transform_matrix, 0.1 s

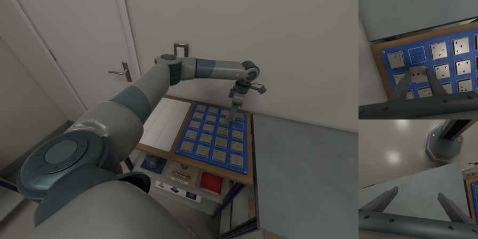R 519 -345 251, 0 0 -100, 0 100 0, 128. L 714 229 62, 0 1 -100, -94 -35 0, 49. Base. Head 44 44. Camera 115 56 579, 51 49 -70, 69 -72 0
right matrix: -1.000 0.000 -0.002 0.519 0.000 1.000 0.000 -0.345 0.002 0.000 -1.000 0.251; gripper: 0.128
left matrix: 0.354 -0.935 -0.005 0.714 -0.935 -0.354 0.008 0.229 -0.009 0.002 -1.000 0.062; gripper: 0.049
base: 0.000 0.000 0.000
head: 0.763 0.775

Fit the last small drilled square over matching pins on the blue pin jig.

right matrix: -1.000 0.000 -0.001 0.519 0.000 1.000 0.001 -0.345 0.001 0.001 -1.000 0.251
left matrix: 0.402 -0.916 -0.001 0.727 -0.916 -0.402 0.002 0.186 -0.002 0.000 -1.000 0.053; gripper: 0.040
